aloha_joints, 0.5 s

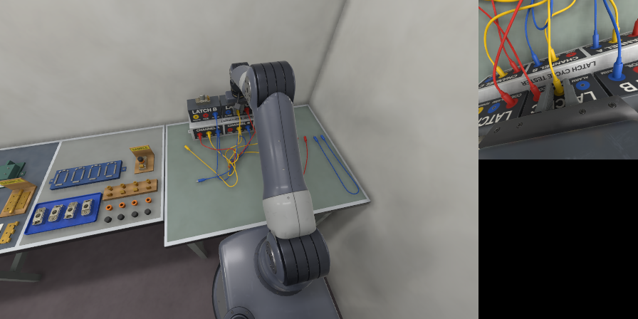R joints 0 60 50 0 59 -1, 709 -2 139, 19 0 -98, -1 100 0, 22. Torso joints 538. Base. Camera 13 139 753, 56 -12 -82, -20 -98 0
[0.004, 1.042, 0.880, 0.002, 1.026, -0.011, 0.20, 0.538, 0.000, 0.000, 0.000]

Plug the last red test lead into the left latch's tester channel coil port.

[0.004, 0.994, 0.946, 0.001, 0.999, -0.009, 0.22, 0.538, 0.000, 0.000, 0.000]
